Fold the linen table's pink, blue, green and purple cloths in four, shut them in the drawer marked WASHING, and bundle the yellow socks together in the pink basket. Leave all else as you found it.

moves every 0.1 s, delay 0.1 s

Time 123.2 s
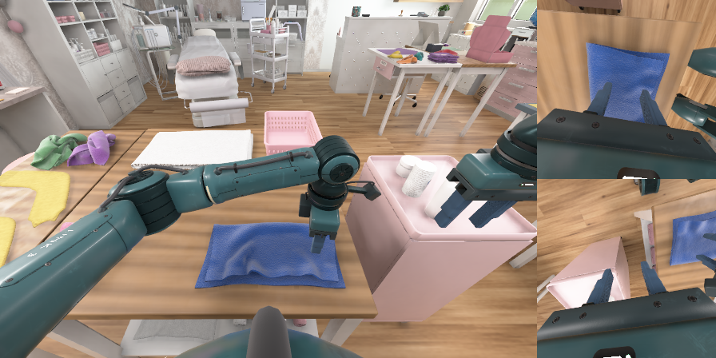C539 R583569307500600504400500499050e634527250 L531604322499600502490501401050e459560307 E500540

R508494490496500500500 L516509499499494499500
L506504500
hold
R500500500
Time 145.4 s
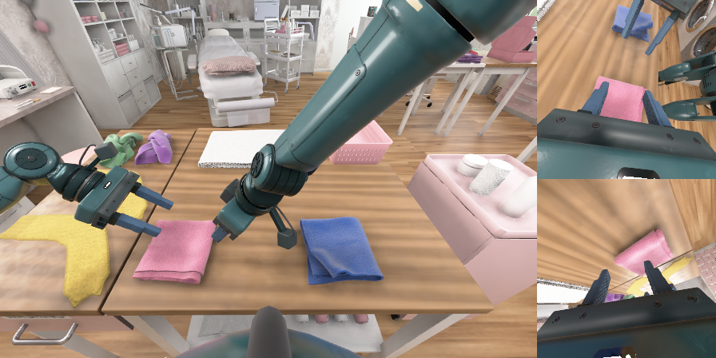C539 R476587320449583525449495414060e545482287 L447586322576565500501500400060e374564255 E500540

R476469515505508518500e538518524
R484465522505512517500e542523524
R495463528505515516500e545528522
R509463535503519513500e549533520
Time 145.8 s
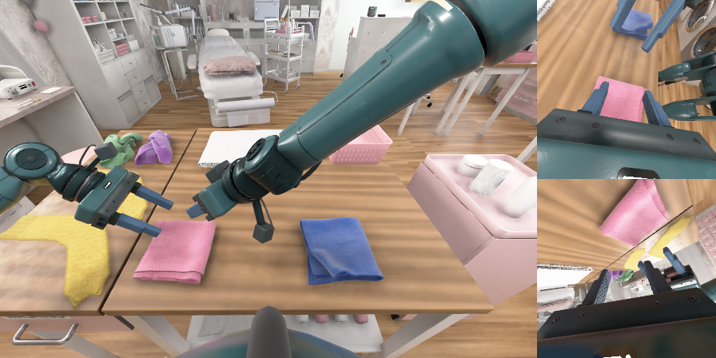C539 R467574328435566538440487421060e562491297 L447586322576565500501500400060e374564255 E500540

R524466540502522510500e551537517
R541472542499524506500e553541512
R557482541496524502500e553542505
R571492537492525499500e552544499
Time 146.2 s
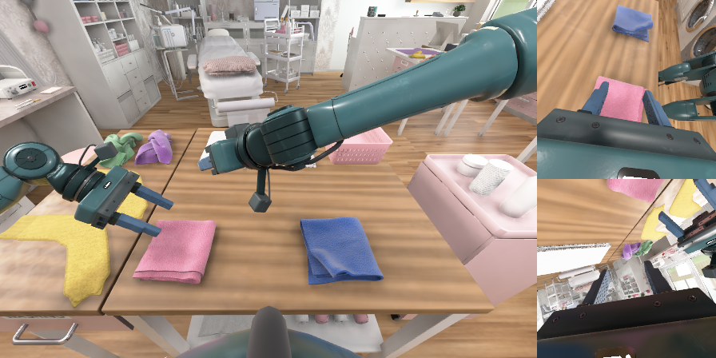C539 R479560344444558559420479444060e584507302 L447586322576565501501500400060e374564255 E500540

R583502529489524495500e551545492
R591510518485522492500e550544485
R594517505482518491500e546542479
R595520493480515490500e542537474
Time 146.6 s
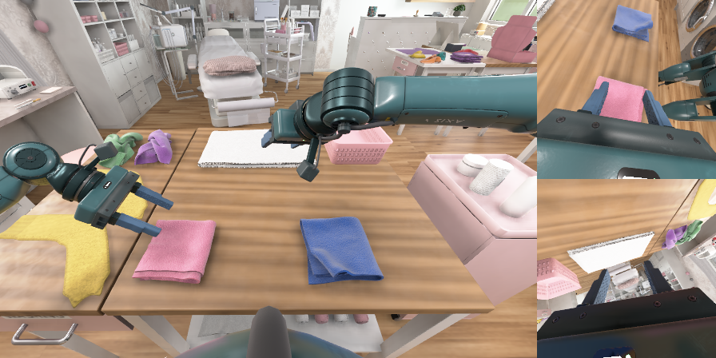C539 R515561355469573561405479477060e606526296 L447586322576565500501500400060e374564255 E500540

R593521482479512490500e538530469
R587520473478509490500e535526466
R579517465478506492500e529521467
R572513461479503493500e524516466
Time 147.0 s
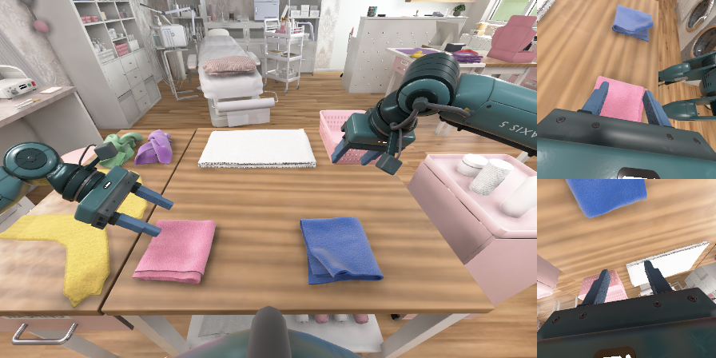C539 R553570347489592539401490497060e621538282 L447586322576565500501500400060e374564255 E500540

R563508459481501494500e520512467
R552504461482501495500e515508473
R543501464485500496500e512505475
R534500469488499497500e510503478
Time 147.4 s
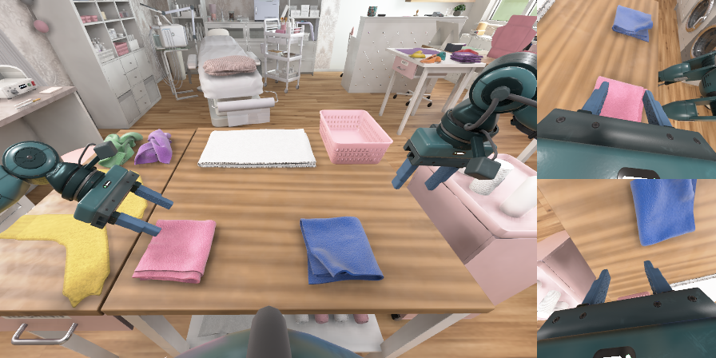C539 R579572331497599513400497501060e629541269 L447586322576565500501500400060e374564255 E500540

R525499475490499498500e506501485
R516499483493499499500
R508499492496500499500
R503500497
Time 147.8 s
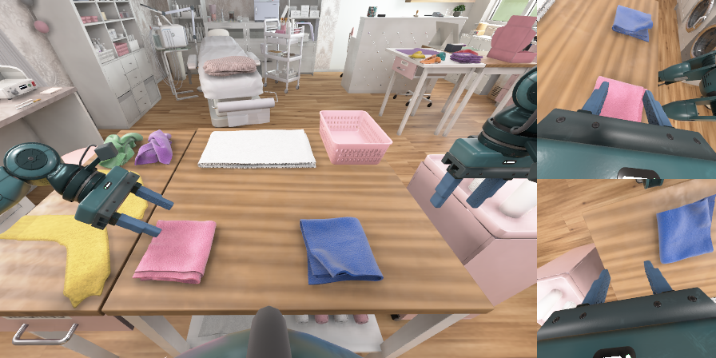C539 R589573321499600501400499499060e631542263 L447586322576565500501500400060e374564255 E500540

R500500500
hold
hold
L490499496501499503480
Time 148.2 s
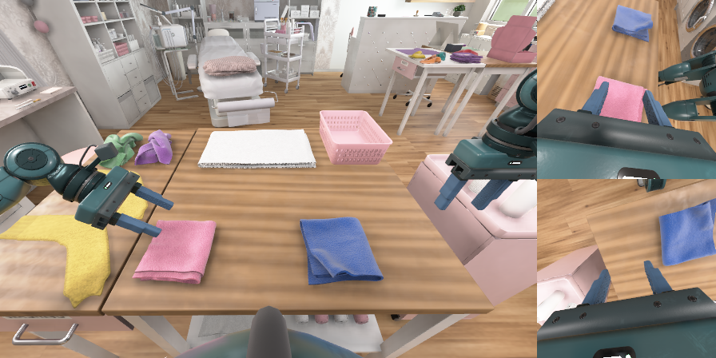C539 R590573321500600500400500500060e631542263 L447586322576565500501500400060e374564255 E500540

L479498492502499507500
L467498487503498511500
L460498484504498514500
L457498481505497516500
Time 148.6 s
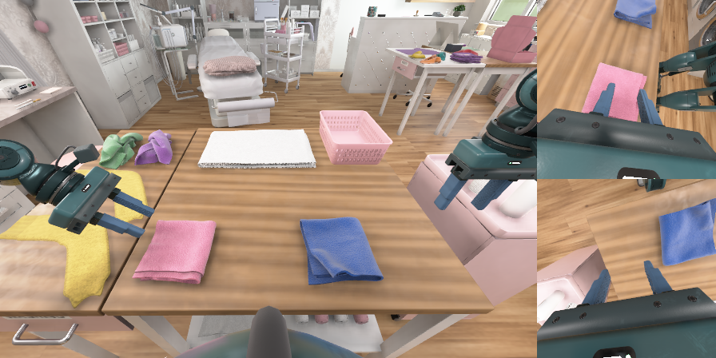C539 R590573321500600500400500500060e631542263 L434586317566575505504504400040e369551245 E500540

L457499480505497517500
L458500479504497517500e503423467
L458500478504497516500e511432467
L459499477505497516500
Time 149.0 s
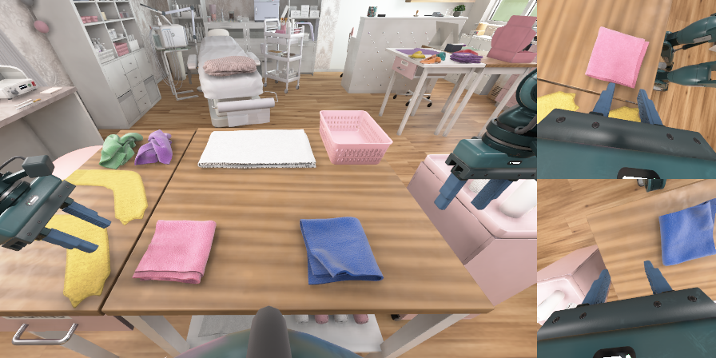C539 R590572321500600500400500500060e631542263 L416585308546588514506512401040e369520230 E500540

L461500475506497516500
L464505473508497513500
L465509471510498511500
L468513470511498509500
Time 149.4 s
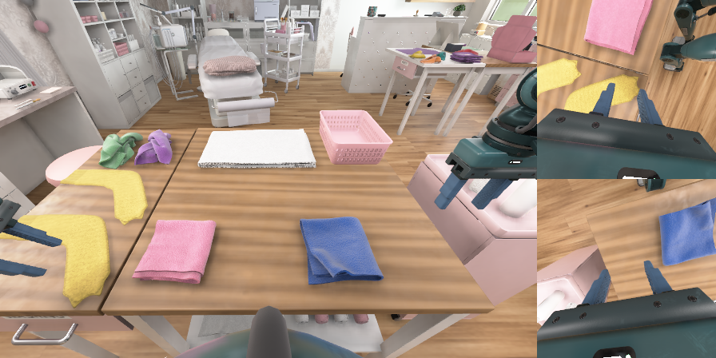C539 R590572321500600500400500500060e631542263 L400587296527593526507525403040e378503214 E500540

L470516470510498509500
L472520470510498508500
L473522471510498508500
L474525472510498508500
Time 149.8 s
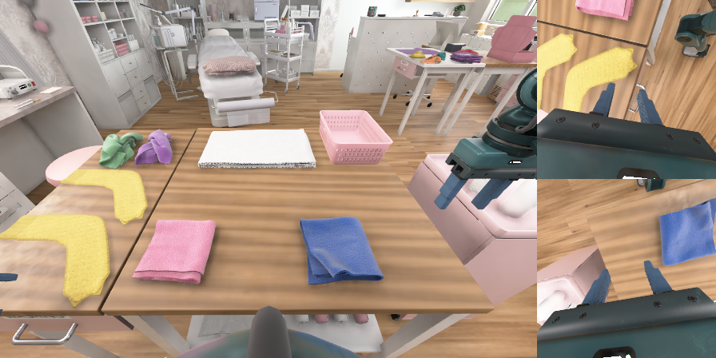C539 R590572321500600500400500500060e631542263 L388595283515590541505541409040e386501200 E500540

L475528474510498509500
L476531480511497510500
L477533485511497510500
L480533491511498506500e492531488
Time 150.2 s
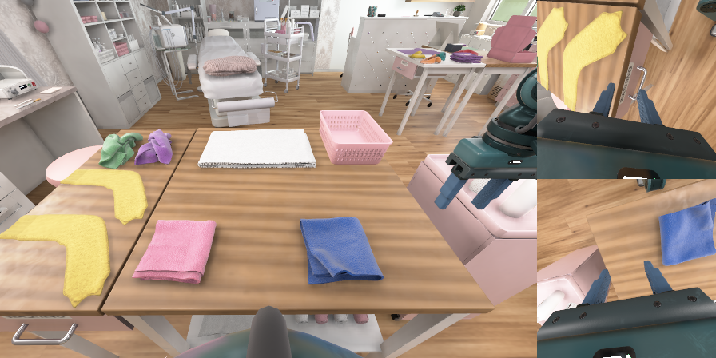C539 R590572321500600500400500500060e631542263 L379608274502583556501556417040e386505195 E500540

L482531496511499502500e496551473
L484531499510499501500e502562469
L487534500509500501500e508565471
Re500499500 L489537501510500500500e514570476
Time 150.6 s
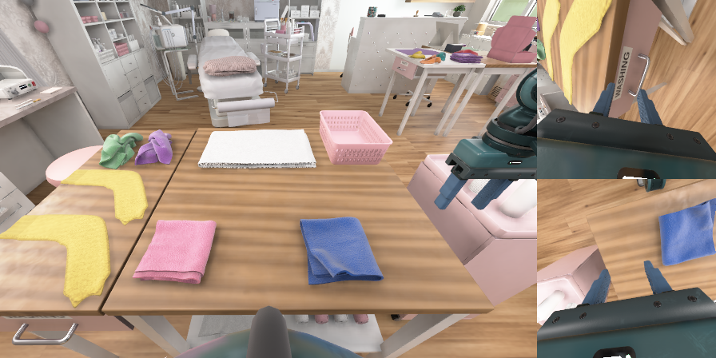C539 R590572321500600500400500500060e631542263 L372622274499573568500568427040e387531183 E500540

L490540502510500500500e518571483
L491539504510500500500
L494531504508500500500
L498521503505500500500
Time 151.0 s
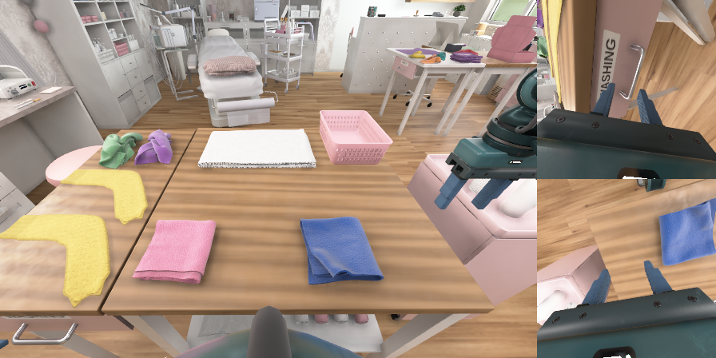C539 R590572321500600500400500500060e631542263 L369638275500563578501578437040e397560177 E500540

L499511502
hold
hold
L500500500500500500490
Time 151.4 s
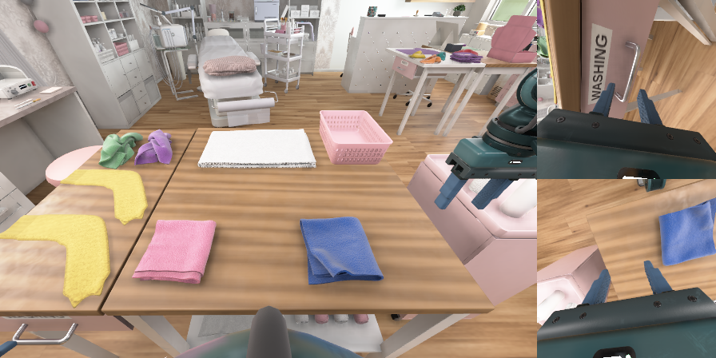C539 R590572321500600500400500500060e631542263 L369641276500562579500579438040e399564177 E500540

L500500500500502498500
L500500500500505496500
L500500501500509494500
L500501501500511492500
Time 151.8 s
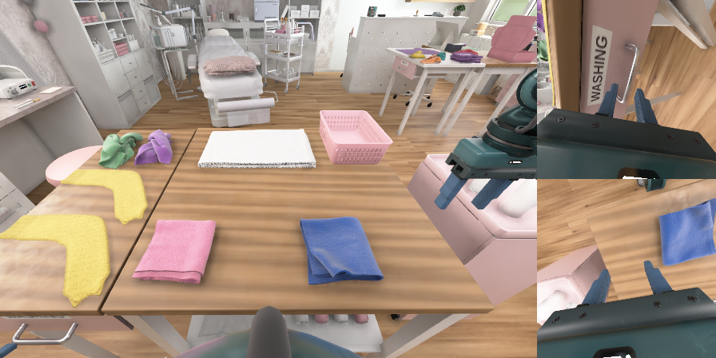C539 R590572321500600500400500500060e631542263 L369641276509561578500579438030e398566179 E500540

L500502501500512491500
L500502501500512490500
L501503502500512490500
L501504502500512491500
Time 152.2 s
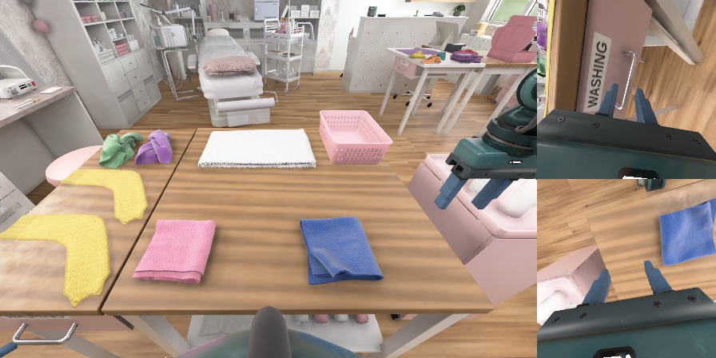C539 R590572321500600500400500500060e631542263 L369642276531558575501579438030e393570186 E500540

L501505502500512491500
L501506503500511491500
L502508508500507494500e496517520
L503511512500503498500e506523514
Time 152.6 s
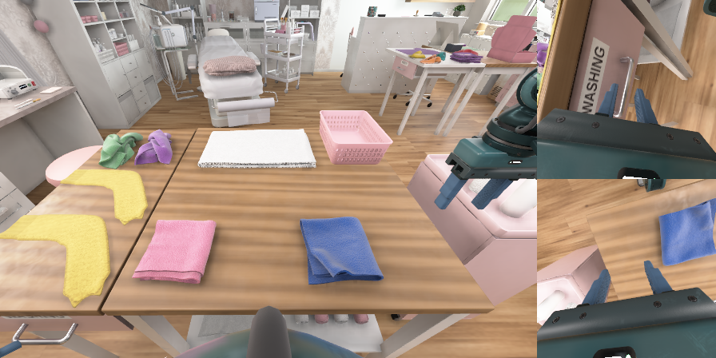C539 R590572321500600500400500500060e631542263 L370644278549554569501579438030e388575195 E500540

L505512514e510525511
L505512514e510522511
L503510511e508517510
L502507508e505511507
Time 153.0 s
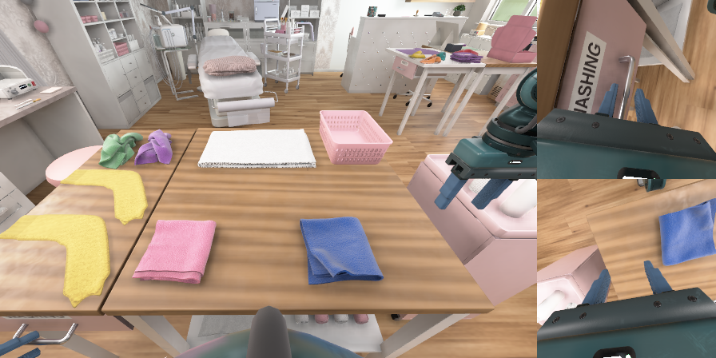C539 R590572321500600500400500500060e631542263 L372649284549553569501579438030e392584200 E500540

L501503504e503506503
hold
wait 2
L500500500500500500470
hold
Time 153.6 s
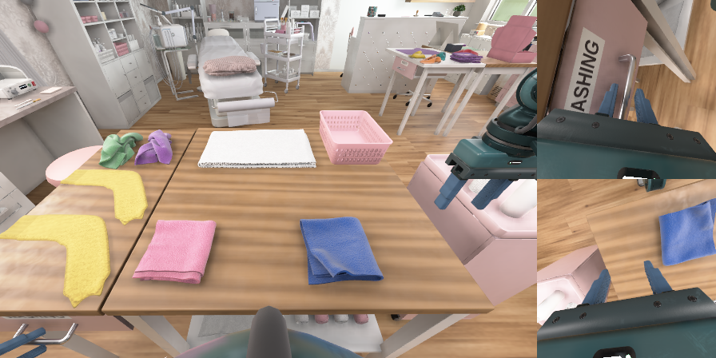C539 R590572321500600500400500500060e631542263 L372650285549553569501579438030e393586200 E500540

hold
hold
hold
hold
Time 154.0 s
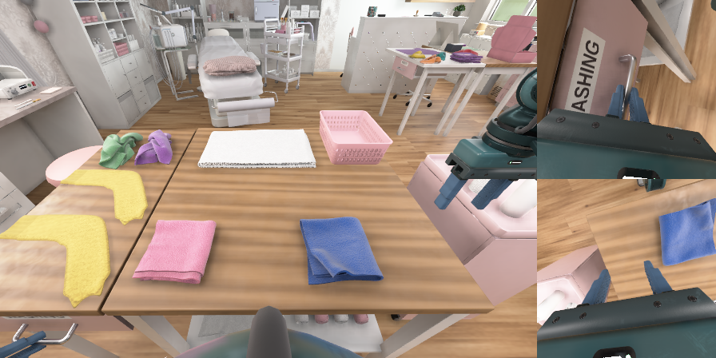C539 R590572321500600500400500500060e631542263 L372650285549553569500579439012e393586200 E500540

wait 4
L500501497
L500501492
L500501485
L500501479
L500501476
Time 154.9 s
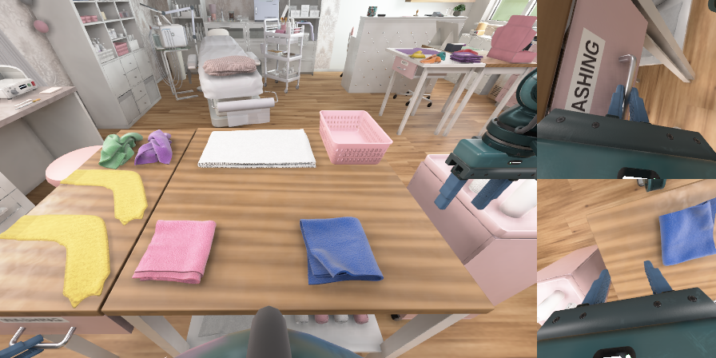C539 R590572321500600500400500500060e631542263 L372650281549553569500579439012e394585197 E500540

L500501476
L499501476
L499501475
L499500475
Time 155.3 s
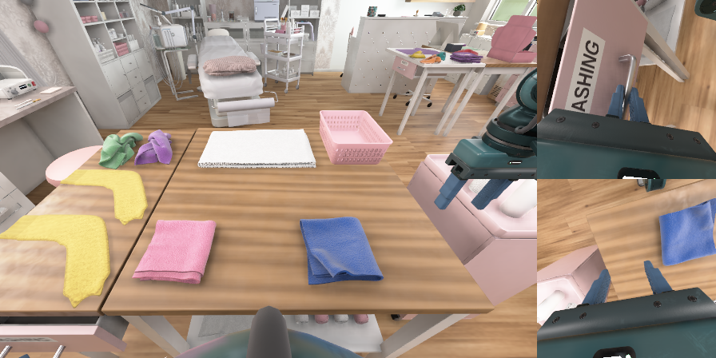C539 R589572321500600500400500500060e631542263 L372650272549553569500579439012e397583192 E500540

L499500475
L499500476
L499500476499500500500
L499500476
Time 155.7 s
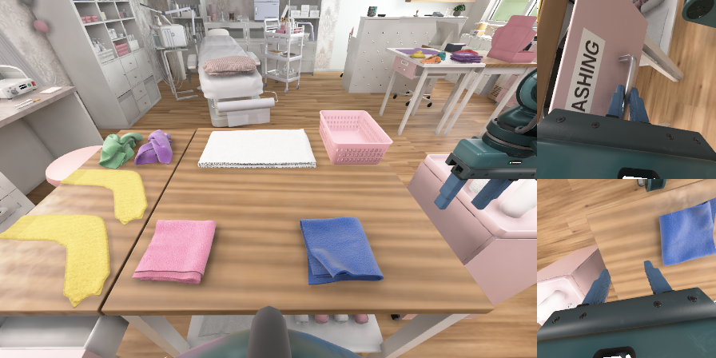C539 R590572321500600500400500500060e631542263 L372650262549553569500579439012e400582188 E500540

L499500475
L498500475
L498500476
L498500476
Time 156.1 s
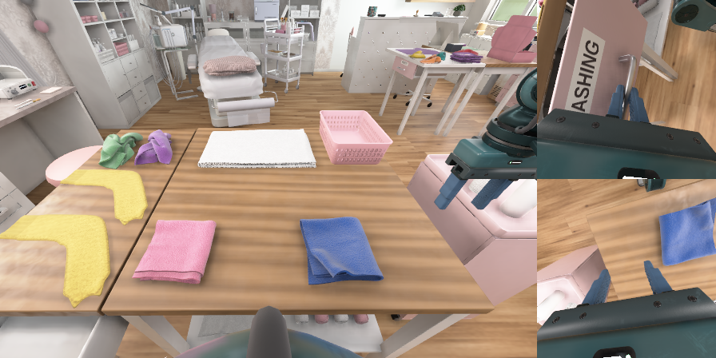C539 R589572321500600500400500500060e631542263 L372650253549553569501579439012e401579184 E500540

L498500476
L498500475
L498500475
L498500475
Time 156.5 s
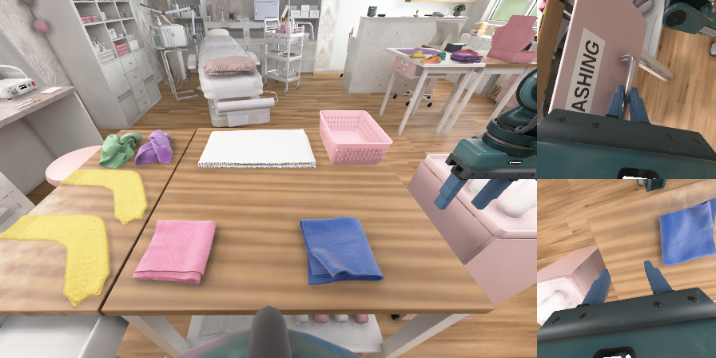C539 R589572321500600500400500500060e631542263 L373650243549553569501579439012e401575181 E500540

L498500476
L497500478
L497500483
L497500489
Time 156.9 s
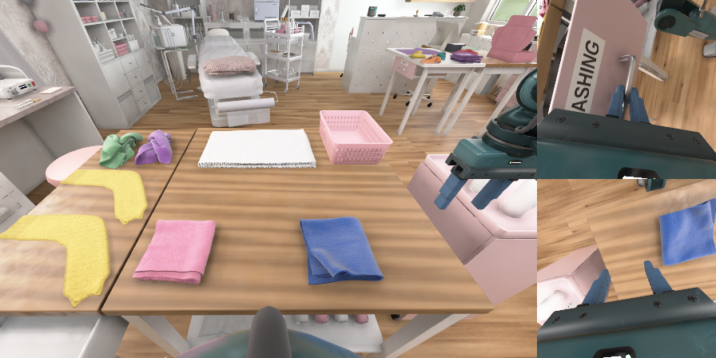C539 R589572321500600500400500500060e631542263 L373650234550553569501579439012e401572180 E500540

L497500494
hold
hold
L497500499500500501500
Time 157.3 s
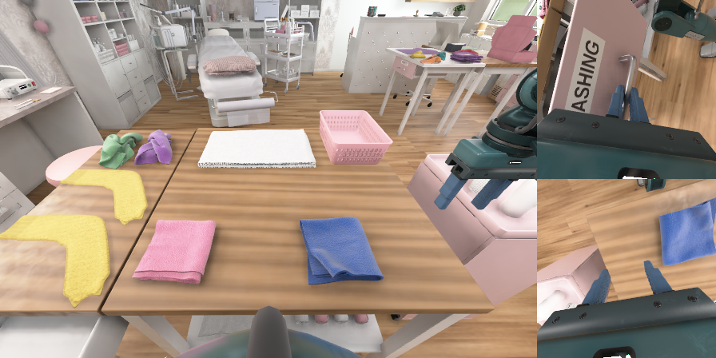C539 R589572321500600500400500500060e631542263 L373650233550553569501579439012e401572179 E500540

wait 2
L497500498e495493500
L497500495
L497500493
L497500492
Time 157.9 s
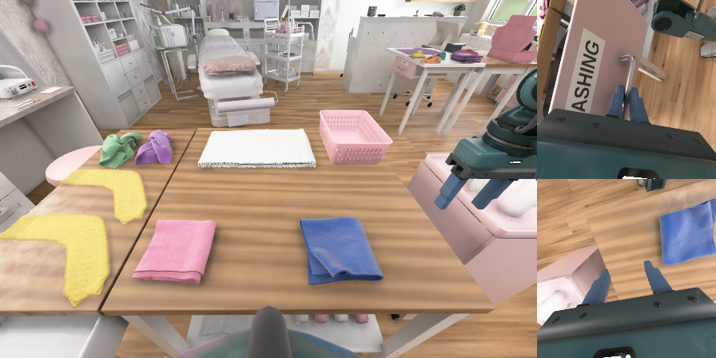C539 R589572321500600500400500500060e631542263 L373650232550553569501579439012e400570179 E500540

L497500493
L497500493
L497500492
L497500492e498496500
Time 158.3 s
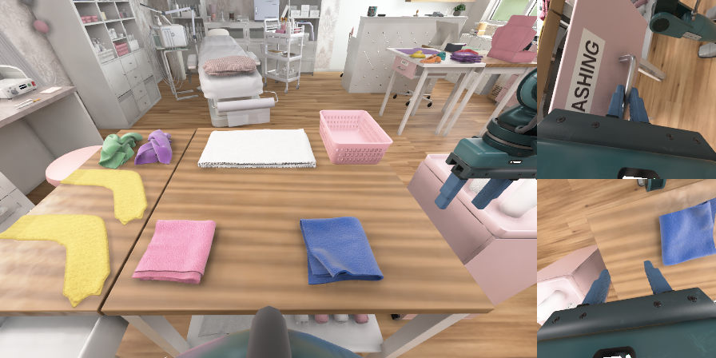C539 R589572321500600500400500500060e631542263 L373650229550553569501579439012e400570179 E500540

L497500492e498495500
L497500493e498497500
L497500492
L497500492
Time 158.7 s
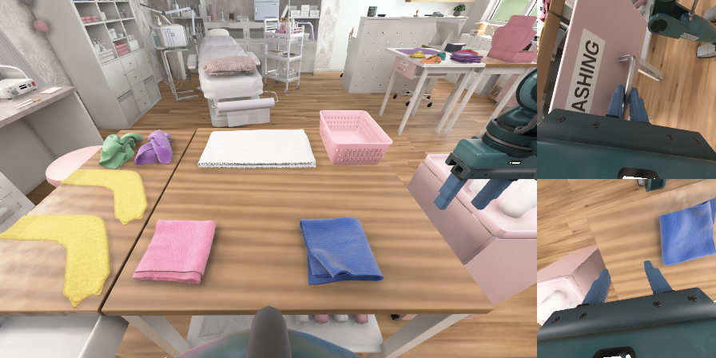C539 R589573321500600500400500500060e631542263 L373650227550553569501579439012e400569179 E500540

L497500492
L497500492
L497500492
L497500492
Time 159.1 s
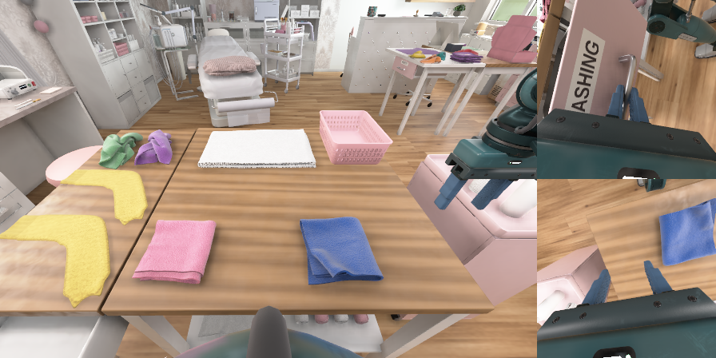C539 R589572321500600500400500500060e631542263 L373650224550553569501579439012e400569178 E500540

L497500493
L497500492e497496500
L497500492
L497500492
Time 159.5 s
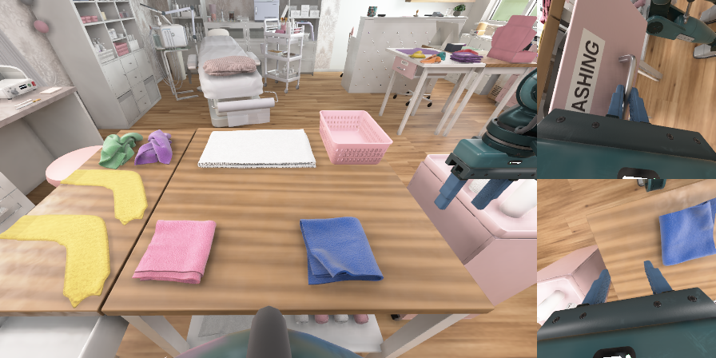C539 R589572321500600500400500500060e631542263 L373650222550553569501579439012e400569178 E500540

L497500493
L497500493
L497500492
L497500492
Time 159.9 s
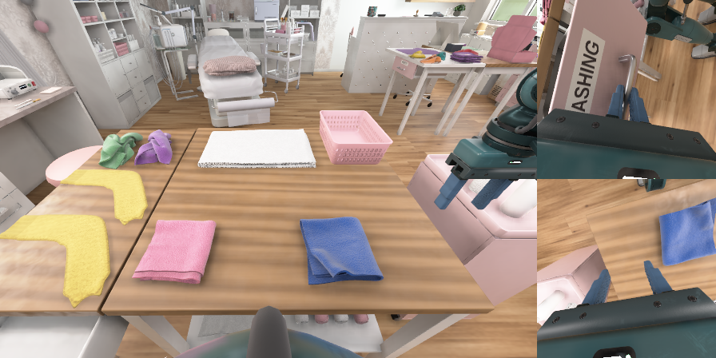C539 R589572321500600500400500500060e631542263 L373650219550553569501579439012e400569178 E500540

L497500493
L497500493
L497500492
L497501493
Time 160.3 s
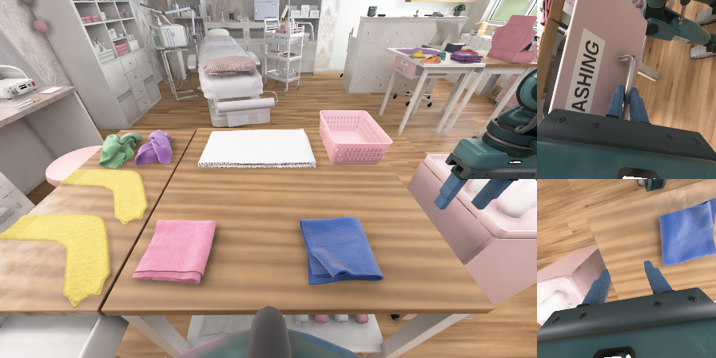C539 R589572321500600500400500500060e631542263 L373650217550553569501579439012e400569178 E500540

L497501494
hold
hold
hold
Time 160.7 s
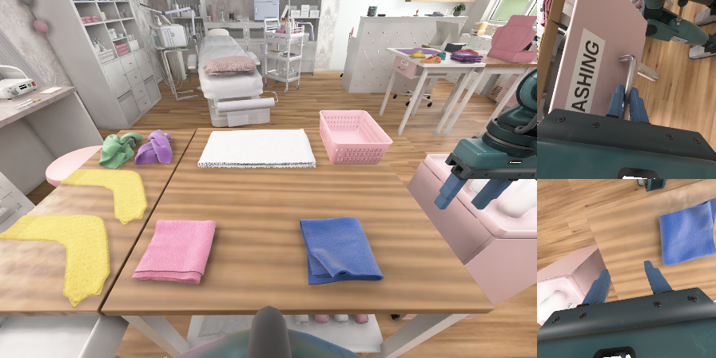C539 R589572321500600500400500500060e631542263 L373650215550553569501579439012e400569178 E500540

L500500500500500500500
hold
hold
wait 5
L500500500500500500522
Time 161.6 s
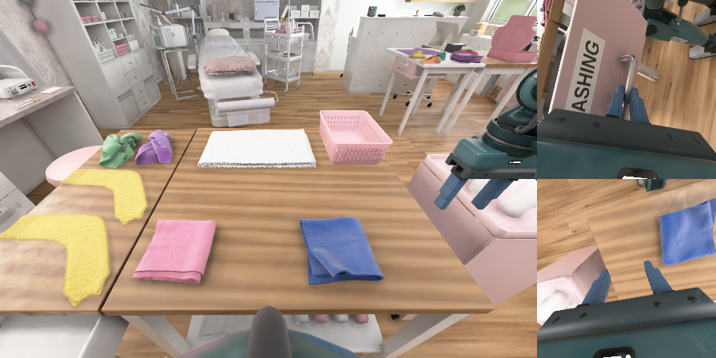C539 R590572321500600500400500500060e631542263 L373650215550553569501579439012e401569178 E500540

hold
hold
hold
hold
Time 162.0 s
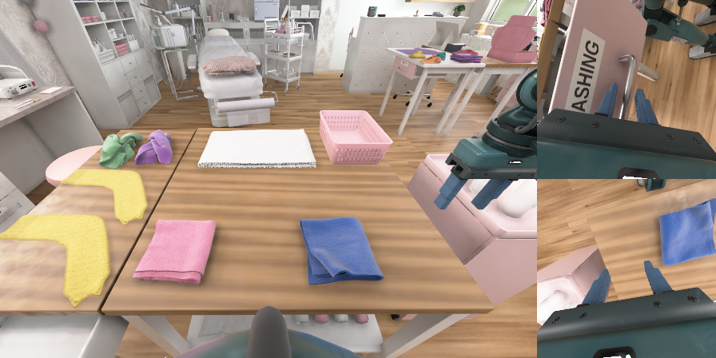C539 R590572321500600500400500500060e631542263 L373650215550553569501579439034e401569178 E500540

hold
L499499498
L494496489499500501500
L489492481499500502500
L485485479499502503500
